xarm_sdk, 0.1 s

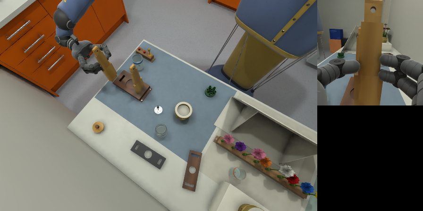R 825 -399 191, -25 97 -1, 97 25 0, 33, tips 0 -29 159, 15 25 161, -15 26 161. Base. Camera 885 101 782, -18 -27 -94, -76 65 -4
arm.set_servo_cartesian([825.1, -398.6, 191.2, 175.6, -89.7, 109.1])
arm.set_gripper_position(183)
arm.move_thumb(0.0, -29.4, 159.3)
arm.move_index(15.2, 25.4, 160.8)
arm.move_middle(-15.2, 26.3, 160.5)
base.move(0.0, 0.0, 0.0)

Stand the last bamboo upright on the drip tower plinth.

arm.set_servo_cartesian([821.0, -397.1, 190.3, 177.8, -89.7, 106.9])
arm.set_gripper_position(100)
arm.move_thumb(0.0, -17.4, 153.3)
arm.move_index(15.2, 16.4, 157.5)
arm.move_middle(-15.2, 17.2, 156.5)
base.move(0.0, -0.1, 0.0)
